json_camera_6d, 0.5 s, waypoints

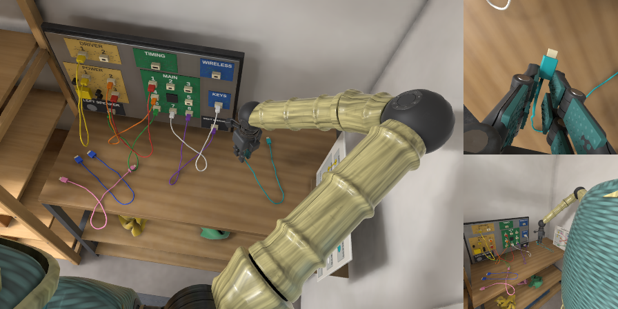R 37 -5 1213, -10 47 88, 81 -48 35, 15. Camera 1954, 8 -52 -85
{"arm": {"position": [0.037, -0.005, 1.213], "rotation": [-0.583, -0.744, 0.327, 0.806, -0.478, 0.349], "gripper": 0.015}}

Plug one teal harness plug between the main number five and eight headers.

{"arm": {"position": [-0.067, -0.033, 1.163], "rotation": [-0.219, -0.874, 0.433, 0.972, -0.157, 0.175], "gripper": 0.000}}
